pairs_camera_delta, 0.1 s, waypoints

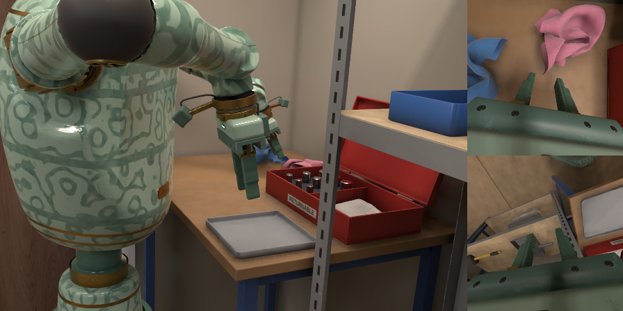R 23 50 825, 15 94 30, -28 -25 93, 38. L 139 -9 1591, 40 85 34, 22 27 -94, 36. Base. Camera 449, 5 -97 -25

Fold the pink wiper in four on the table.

R: position x=+0 y=+0 z=+0 rotation rx=-0.2 ry=+0.3 rz=+0.1 | L: position x=+0 y=+5 z=+2 rotation rx=+0.8 ry=+0.4 rz=-3.6 | base forward=+0 left=+0 turn_left=+0.0
